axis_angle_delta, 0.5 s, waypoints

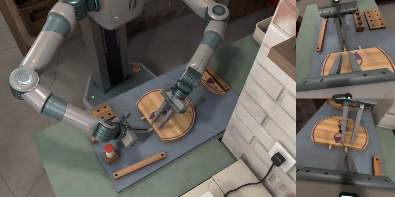R 608 -292 811, 9 70 -71, 99 -13 0, 8. L 617 -228 830, -8 -58 -81, -99 14 0, 30. Base. Camera 1108 -698 1966, -44 37 -81, 65 76 -1

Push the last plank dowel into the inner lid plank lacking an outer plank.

right position: 0.2 2.5 -0.2; rotation: 0.75 -0.19 0.63 1.8; gripper: 0.0
left position: -0.5 -0.3 -2.7; rotation: 0.85 0.51 -0.11 1.5; gripper: 3.0
base: 0.0 0.0 -0.1
